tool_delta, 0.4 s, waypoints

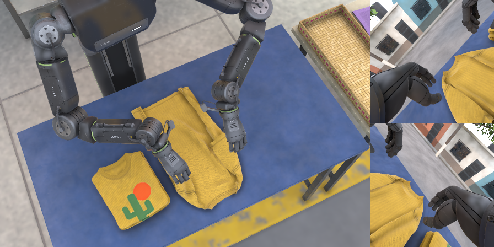R -67 1354 482, 8 99 -8, 70 -11 -71, 25, tips 13 21 105, 18 58 105, 3 58 105, -11 58 102, -23 60 92. L 101 1354 579, 3 99 -10, -27 11 96, 25, tips 13 -20 104, 18 -58 105, 3 -58 105, -10 -58 102, -23 -60 91. Base. Camera 2268, -4 90 44, 100 4 0

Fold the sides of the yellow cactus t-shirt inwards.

R517425478513500497499t500500500i500500500m500500500l500501500 L516574479488500503499t500500500m500500500r500500500
